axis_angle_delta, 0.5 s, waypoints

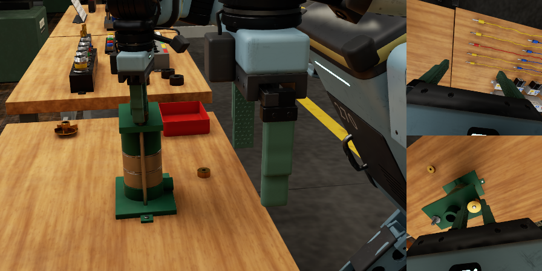R 521 -43 207, -1 0 -100, 19 98 0, 28. L 419 458 327, 0 0 -100, 0 100 0, 110. Base. Camera 520 867 516, -12 -92 -37, -99 13 -1

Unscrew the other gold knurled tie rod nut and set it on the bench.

right position: 0.1 0.0 0.1; rotation: 0.02 -0.01 1.00 46.7; gripper: 2.2
left position: 0.0 0.0 0.0
base: 0.0 0.0 0.0
